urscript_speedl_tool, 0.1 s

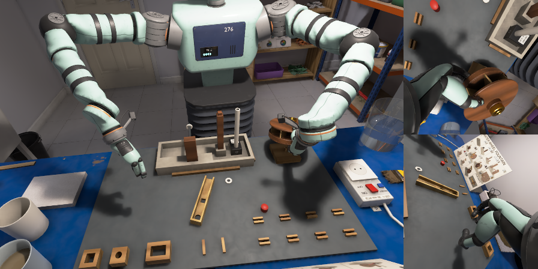R -224 499 418, 0 100 0, 63 0 -78, 21, tips 13 16 91, 14 62 91, 5 37 62. L 266 503 540, 19 35 92, 7 -94 34, 45, tips 12 -12 105, 18 -69 105, 4 -70 105. Base. Camera 650, -5 66 75, 100 7 0

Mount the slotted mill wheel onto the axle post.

speedl(in_tool([0.000, 0.000, 0.000, 0.00, 0.00, 0.00]), a=5) # right
rq_move(188) # right
set_thumb([0.000, 0.000, 0.000]) # right
set_index([0.000, 0.000, 0.000]) # right
set_middle([0.000, 0.000, 0.000]) # right
speedl(in_tool([0.000, 0.000, 0.000, 0.00, 0.00, 0.00]), a=5) # left
rq_move(160) # left
set_thumb([0.000, 0.000, 0.000]) # left
set_index([0.000, 0.000, 0.000]) # left
set_middle([0.000, 0.000, 0.000]) # left
set_base([-0.020, -0.007, 0.00])
